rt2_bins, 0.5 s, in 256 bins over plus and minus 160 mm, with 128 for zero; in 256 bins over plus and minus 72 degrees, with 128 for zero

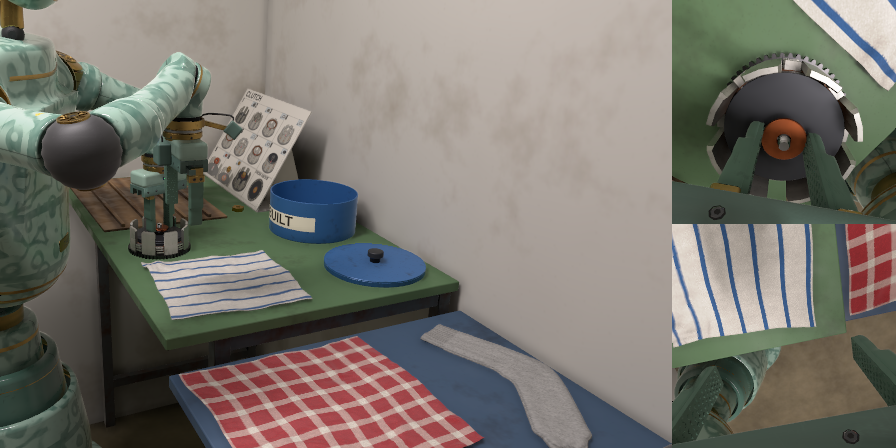R 407 -176 187, 0 0 -100, 43 -90 0, 110. L 323 106 57, 0 0 -100, -67 -74 0, 35. Base. Camera 541 -1266 537, 11 94 -32, 99 -9 7

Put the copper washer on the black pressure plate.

0 128 128 128 128 128 128 0 128 128 127 128 128 128 139 128 128 128
